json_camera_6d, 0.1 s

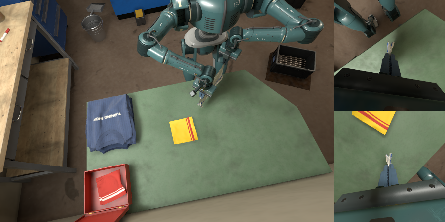R 196 -87 954, 6 37 93, -80 -53 27, 2. L 353 -296 1029, 6 37 93, 80 53 -27, 3. Base. Camera 1843, -8 -38 -92
{"right": {"position": [0.196, -0.087, 0.954], "rotation": [-0.592, 0.761, -0.266, -0.804, -0.532, 0.267], "gripper": 0.002}, "left": {"position": [0.353, -0.296, 1.029], "rotation": [0.591, -0.762, 0.263, 0.804, 0.531, -0.268], "gripper": 0.003}, "base": [0.000, 0.000, 0.000]}

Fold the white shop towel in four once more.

{"right": {"position": [0.195, -0.086, 0.954], "rotation": [-0.591, 0.761, -0.268, -0.804, -0.531, 0.266], "gripper": 0.000}, "left": {"position": [0.353, -0.296, 1.029], "rotation": [0.591, -0.763, 0.262, 0.804, 0.531, -0.267], "gripper": 0.006}, "base": [0.000, 0.000, 0.000]}
